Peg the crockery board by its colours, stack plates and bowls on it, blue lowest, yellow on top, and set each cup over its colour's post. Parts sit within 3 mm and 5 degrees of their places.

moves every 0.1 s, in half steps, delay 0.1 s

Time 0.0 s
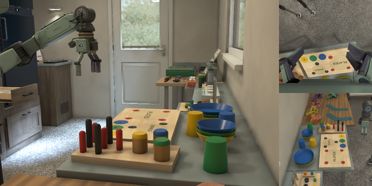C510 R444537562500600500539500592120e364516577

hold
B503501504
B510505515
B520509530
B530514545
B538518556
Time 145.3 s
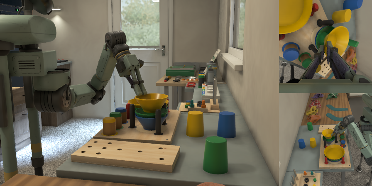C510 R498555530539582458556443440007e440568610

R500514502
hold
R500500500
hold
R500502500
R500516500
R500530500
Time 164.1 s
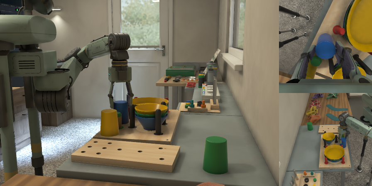C510 R479565540500600500595500530058e423524608

hold
R500500500500500500510
R500500500500500500508
hold
hold
hold
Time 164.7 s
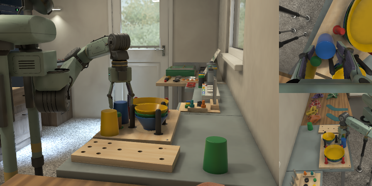C510 R479565540500600500595500530066e423524608

hold
R500488500
R500464500
R506446490
R518440474e528456480
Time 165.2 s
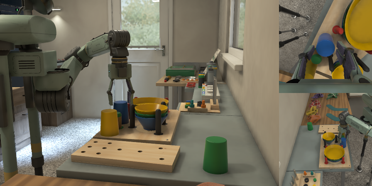C510 R480559540500600500595500530066e425522607

R532454454500500500503e548446470
R548476434e586462466
R558494418e612480462
R562502414e620494456
R562504412e616498450
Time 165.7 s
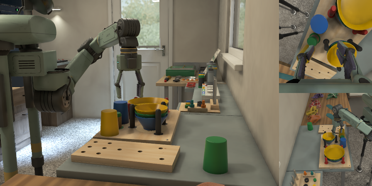C510 R493552522499600501595500530069e448513597

R562504412e614508444
R564506410e610512436
R562506412e588500432
R562504412e576494426
R562504412e582514422
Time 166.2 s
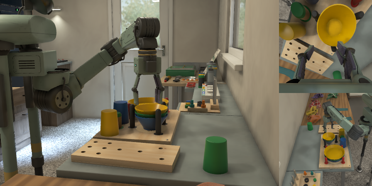C510 R509553498499600501595501530069e475513579

R562506412e578520420
R564508410e566510414
R562506412e552500414
R562504412e546500410
R564504410e540502406
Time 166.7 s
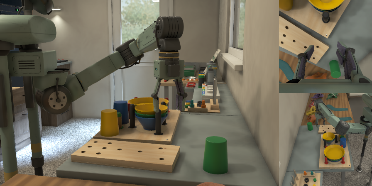C510 R525555474499600501595501530069e492515555

R564506414e534506406
R564506412e530510402
R566506412e526512396
R564506414e518514394
R560506418e510514394
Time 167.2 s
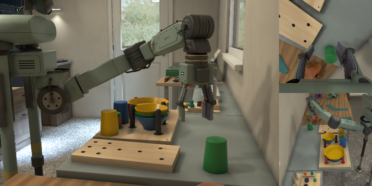C510 R542556451499600501595501530069e499517527

R550508430
R536514450
R524518474
R512522492
R504518500
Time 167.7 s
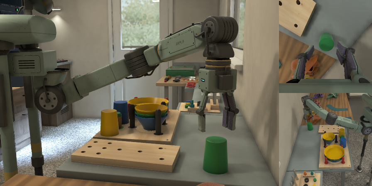C510 R550559440500600500595500530069e500521511

R500510502
hold
hold
hold
R502522500
R502542498
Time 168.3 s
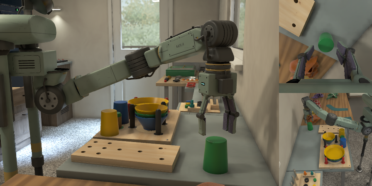C510 R550561440500600500595500530069e501523512

R502552500
R502542500e506516510
R500524500e500504510
hold
R500500500
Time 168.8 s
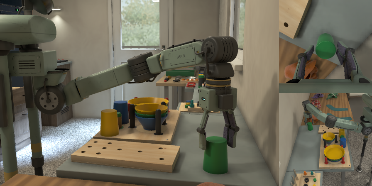C510 R550571440500600500595500531070e502526515

R502500500500500500485
R500500500
hold
hold
hold
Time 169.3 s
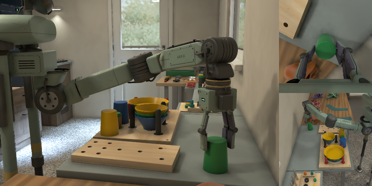C510 R550571440500600500595500530058e502526515

hold
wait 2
R500474500
R498446502
R488420514
R474412528e482454522
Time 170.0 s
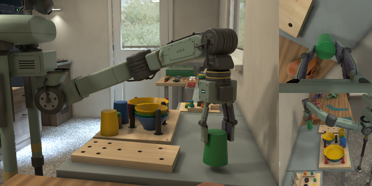C510 R549561441500600500595500530058e501522514

R458422548500502500500e482452554
R442440564500506500500e484460582
R434466576500506502500e484474598
R428480582500504504500e480480604
R424488584500504504500e476486604
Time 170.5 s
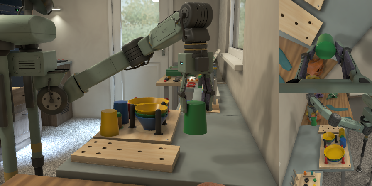C510 R534547457501600499596499527058e496512536

R424488582500506502500e472490598
R426488582502506502500e466492592
R428488582502504502500e462494586
R426488582502504502500e458498584
R424488582500506504500e456504584
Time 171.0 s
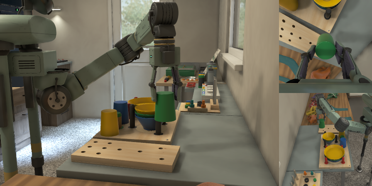C510 R514544479502600500597499523058e486510561

R426488580500506504500e454508580
R426488582500504502500e452512578
R426488584502504502500e448516576
R426486584502506502500e446518570
R426488582500506502500e444524568
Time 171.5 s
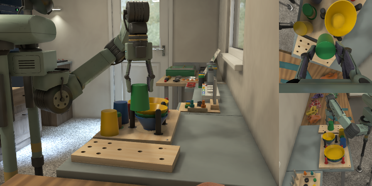C510 R495540501501600500598499518058e472514582

R428488580500504502500e442526564
R430488578500504504500e426514562
R434490574500504504500e414504556
R448496556502504502500e432508544
R466506536e448506528
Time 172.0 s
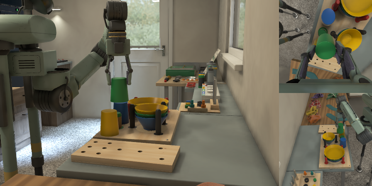C510 R477538520501600500599499514058e454518597

R484516518500502502500e460498516
R494518506e470496510
R500512500e488498504
Re496500502
R500500500
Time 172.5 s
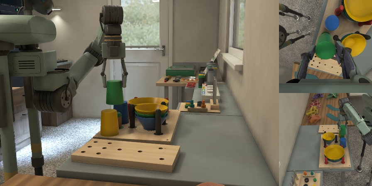C510 R476541522500600500599500513058e447517599

hold
R500502500
R500520500
R500540500
R500552500
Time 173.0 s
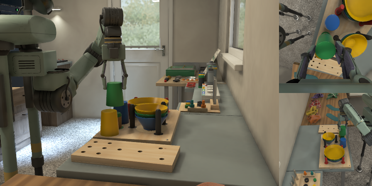C510 R475546522500600500599500513058e448520601

R500554500
R500554500e498524510
R500554500e496522510
R500552500e494520510
R500546500e486508508
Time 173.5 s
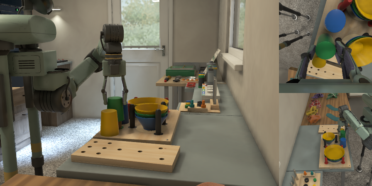C510 R475560522500600500599500514058e447526603

R500534500e478492504
R500522500e478486502
R500510500
hold
hold
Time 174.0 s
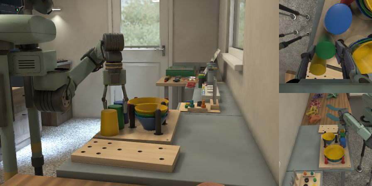C510 R475565522500600500599500513058e444525604

R500500500500500500510
R500500500500500500509
hold
hold
R500488500
R500464500
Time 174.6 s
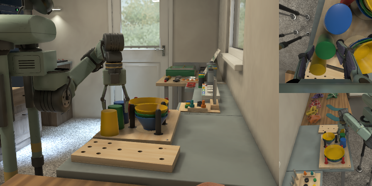C510 R475565522500600500599500514067e444524604

R500434500
R500414500e496458482
R500414500500500500513e492456482
R500432500
R500458500
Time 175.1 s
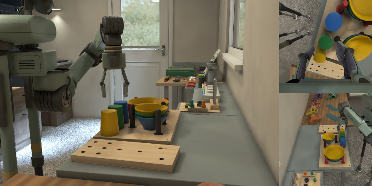C510 R475547522500600499599500514070e443516600

R500482500
hold
hold
hold
hold
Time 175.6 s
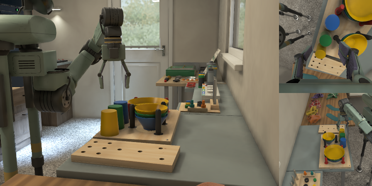C510 R475543522500600499599500514080e443515600

hold
hold
hold
hold
hold
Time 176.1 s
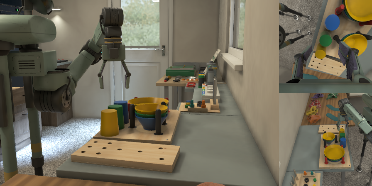C510 R475543522500600499599500514080e443515600

done
